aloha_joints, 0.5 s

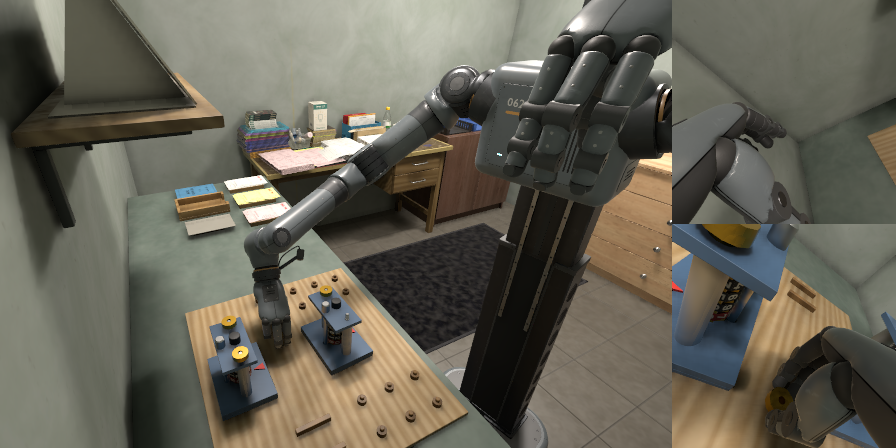R joints 30 37 -30 62 82 -59 -67, 602 -276 28, 0 0 -100, 41 91 0, 21, tips 16 27 123, 25 66 125, 6 64 125, -13 40 64. L joints 153 73 -131 112 106 -57 56, 580 180 586, 0 0 -100, -100 -1 0, 96, tips 17 13 122, 29 -106 123, 6 -107 125, -18 -107 121. Torso joints 828. Base. Camera 917 281 674, -57 -66 -48, -76 65 1
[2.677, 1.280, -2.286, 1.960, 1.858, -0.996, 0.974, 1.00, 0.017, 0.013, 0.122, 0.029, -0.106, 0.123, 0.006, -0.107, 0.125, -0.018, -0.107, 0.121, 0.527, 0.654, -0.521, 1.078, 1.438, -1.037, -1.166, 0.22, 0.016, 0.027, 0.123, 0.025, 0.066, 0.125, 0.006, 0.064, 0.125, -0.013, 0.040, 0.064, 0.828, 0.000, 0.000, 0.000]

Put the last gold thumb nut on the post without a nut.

[2.679, 1.282, -2.287, 1.963, 1.857, -0.996, 0.976, 1.00, 0.017, 0.013, 0.122, 0.029, -0.106, 0.123, 0.006, -0.107, 0.125, -0.018, -0.107, 0.121, 0.508, 0.690, -0.512, 1.161, 1.430, -1.056, -1.110, 0.06, 0.019, 0.042, 0.119, 0.024, 0.056, 0.122, 0.006, 0.057, 0.122, -0.013, 0.040, 0.059, 0.828, 0.000, 0.000, 0.000]
